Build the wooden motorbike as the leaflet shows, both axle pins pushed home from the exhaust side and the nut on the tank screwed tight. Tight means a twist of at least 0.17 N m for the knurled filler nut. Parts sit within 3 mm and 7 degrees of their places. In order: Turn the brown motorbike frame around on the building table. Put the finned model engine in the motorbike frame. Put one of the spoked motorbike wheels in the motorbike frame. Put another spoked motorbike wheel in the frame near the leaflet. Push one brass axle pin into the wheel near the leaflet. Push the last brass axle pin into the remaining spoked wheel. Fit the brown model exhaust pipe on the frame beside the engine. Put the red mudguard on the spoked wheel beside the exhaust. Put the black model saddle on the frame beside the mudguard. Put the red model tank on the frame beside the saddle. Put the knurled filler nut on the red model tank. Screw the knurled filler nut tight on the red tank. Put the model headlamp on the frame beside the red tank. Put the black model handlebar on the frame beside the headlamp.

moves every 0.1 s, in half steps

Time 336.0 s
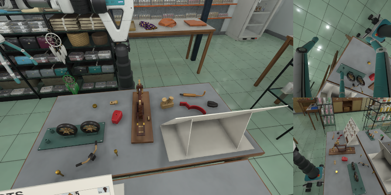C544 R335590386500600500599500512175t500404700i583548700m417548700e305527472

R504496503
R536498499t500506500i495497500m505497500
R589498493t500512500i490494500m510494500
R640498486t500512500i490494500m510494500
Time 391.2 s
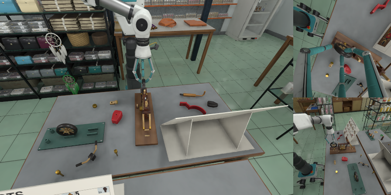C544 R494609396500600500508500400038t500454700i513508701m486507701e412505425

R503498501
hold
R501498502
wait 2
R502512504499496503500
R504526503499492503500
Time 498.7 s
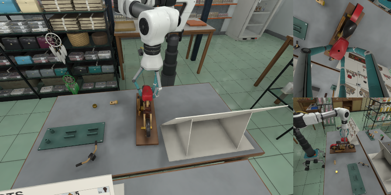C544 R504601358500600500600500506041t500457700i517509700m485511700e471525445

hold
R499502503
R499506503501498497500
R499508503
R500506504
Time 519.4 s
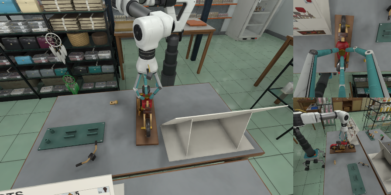C544 R499605359500600500408500540027t500480699i517510699m482510699e469521446

R500494504500352500500e502506499
R502496504500348500500i501500500
R502496504500348500500m500501500
R502496504500348500500e502512499
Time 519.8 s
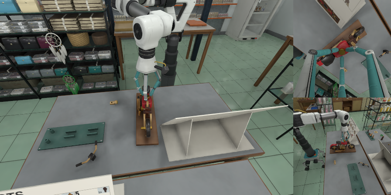C544 R499604359500600500414500449029t500479699i518510699m482510699e469522446

R502498504500348500500
R502498504500348500500e504508498
R504498503500348500500
R504496503500348500500e505506497
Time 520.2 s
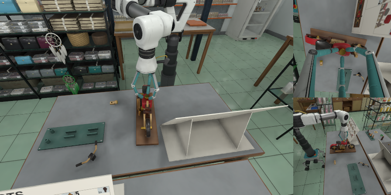C544 R499605359500600500484500401029t500479699i518510699m482511699e468523446

R502496504500348500500
R502496504500350500500
R502498504500350500500e504510498
R502498504500348500500
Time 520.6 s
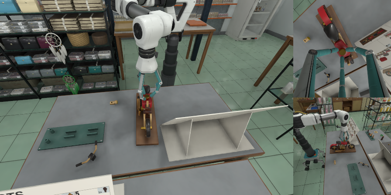C544 R499604359500600500565500424029t500479699i518510699m482511699e468524446

R502498504500348500500e508504493
R502496504500348500500
R502496504500348500500
R502498504500348500500e505510497
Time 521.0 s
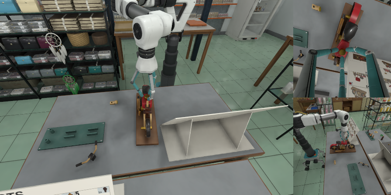C544 R499604359500600500599500489029t500479699i518510699m482511699e468525446

R502498504500348500500
R502496504500348500500e507504496
R504496503498348501500
R502496504498348501500
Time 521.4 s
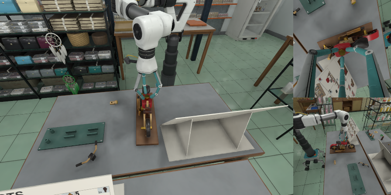C544 R499604359500600500564500577029t500479699i518510699m482511699e468526446

R502500504500348500500e507504496
R502506504500350500500
R502508504500376500500
R502504504500420500500
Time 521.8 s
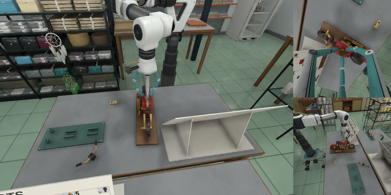C544 R499606359500600500486500599029t500479699i518510699m482511699e468527446

hold
hold
hold
hold
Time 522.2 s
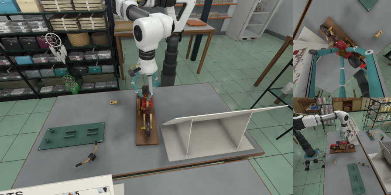C544 R499606359500600501470499595029t500479699i518510699m482511699e468527446

Rt500502500i499500500m502499500
Rt500504500i497498500m504497500
hold
R504496503498508501500t500504500i497498500m503498500
R504496503498548501500t500501500i499500500
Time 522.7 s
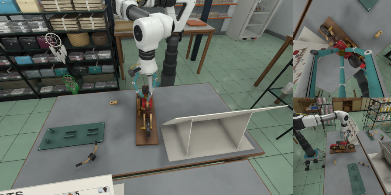C544 R499606359500600500471500596023t500482699i515508699m485509700e468527446

R502498504498596501500t500505498i494497498m507495497e504498498
R502498504500632500500m508494497
R499498503500642500500t500506498i492496497m508495497
R499496503500618500500t500507498i490495497m509494497
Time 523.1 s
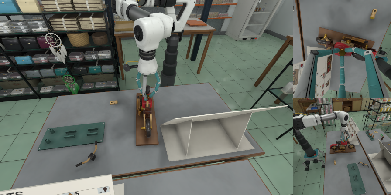C544 R499606359500600500532500595020t500483699i515508699m486508699e468527446

R500496504500588500500t500509497i489494496m511493496e505498497
R500496504500564500500t500508498i490495497m510493496
R502496504500554500500m511493496
R502496504498550501500t500507498
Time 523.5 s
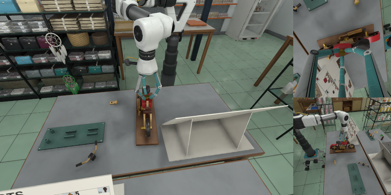C544 R499606359500600500570500571019t500484699i514508699m486508699e468526446

R502496504498556501500t500509497i489493496m512493495
R502496504500582500500t500507497i490494496m510494496
R502496504500614500500t500507498e509498495
R502496504500638500500
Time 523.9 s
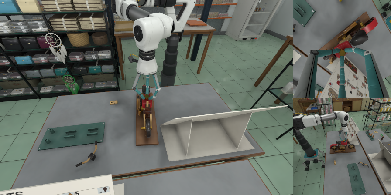C544 R499606359500600500594500535019t500484698i514508698m487508699e468526446

R502496504500642500500
R502496504500618500500
R502496504500588500500t500510497i487494495m512493495e509498495
R502496504500564500500t500508497i489494496m511493496
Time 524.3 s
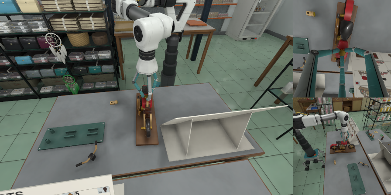C544 R499606359500600500594500466019t500484698i514508698m487508699e468526446

R502496504500554500500t500507498i490495497m510494497
R502496504500552500500
R502496504500556500500
R502496504500582500500e507498496
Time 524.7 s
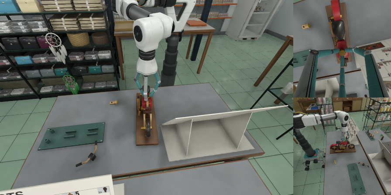C544 R499606359500600500581500442019t500484698i515508699m487508699e468525446

R502496504498612501500
R502496504498638501500
R502496504500648500500e507496496
R502496504500652500500t500508498i488495496
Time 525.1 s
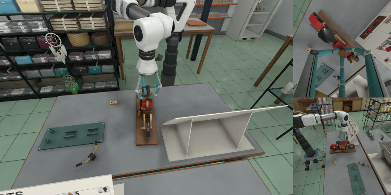C544 R499606359500600500531500405019t500484699i515507699m487508699e468525446

R502496504500652500500t500510497i486494495m511492495
R502496504500652500500t500511496i485493494m513491494
R502496504500646500500t500512496i484492494m514491494e507496496
R501496502500620500500
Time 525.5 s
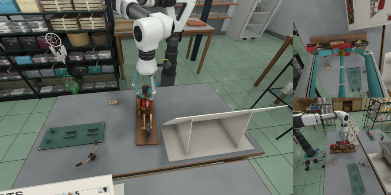C544 R499606359500600500439501421019t500484698i514507698m487507699e468524446

R501496502498588501500m514492494
R501496502498564501500t500507498i490495497m509495497
R501496502498554501500t500508498i490495496m511495496
R501496502500550500500t500509497i488494495m512494495
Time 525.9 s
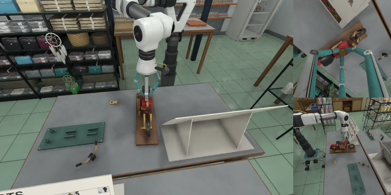C544 R499606359500600500410500455019t500483699i514507698m487507699e469523446

R501496502500556500500t500511497i486493495m514493495
R501496502500582500500t500512496i485492494m515492494e507496496
R502496504498614501500
R502496504498638501500
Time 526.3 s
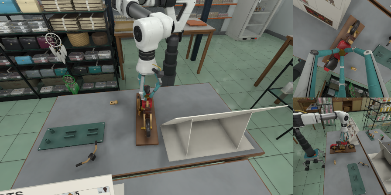C544 R499606359500600500400500497019t500484698i514507698m487507699e469522446

R501496502498640501500
R501496502500602500500e509498495
R501496502500556500500
hold
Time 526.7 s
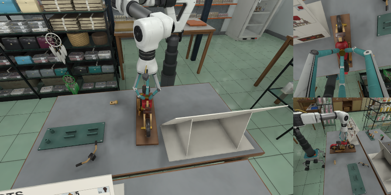C544 R499606359500600500416500555019t500484698i514507698m487507699e469521446

R499496503
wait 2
Rt500506498i493496497m508496497
Rt500501500i500500501m501500500
Rt500499500i501500500m499500500
Rt500498500i501501500m499501500
Rt500498500i502501500m499501500
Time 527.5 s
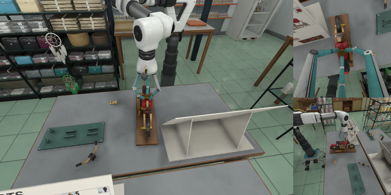C544 R499606359500600500419500559023t500482699i515508699m484508699e469521446

R502496504i502501500
hold
hold
R502494504500476500500
R502488504500428500500
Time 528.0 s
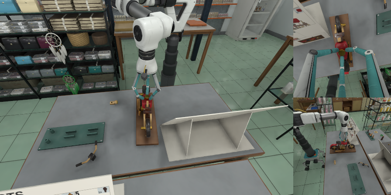C544 R499606359500600500418500557025t500481699i517509699m484509699e469521446

R502486504500384500500t500501500e504504495
R502488504500358500500e504506498
R502492504500352500500t500500499m498501500e504506498
R502494504500350500500t500499500e504510498
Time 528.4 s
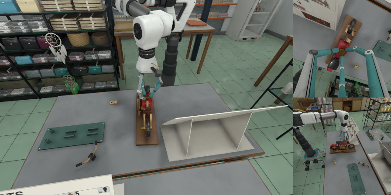C544 R499604359500600500400500500025t500481699i517509699m484509699e469521446

R502496504500348500500t500498501i501501501
R502496504500348500500t500498501
R502498504500348500500i501501500m499501500e504510498
R502498504500348500500t500499500i501501500
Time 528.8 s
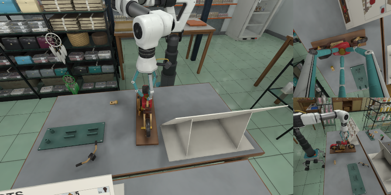C544 R499604359500600500444500417029t500479699i518510699m482511699e468523446

R504496503500348500500
R504496503500348500500e505510497
R502498504500348500500
R502498504500348500500e505504497
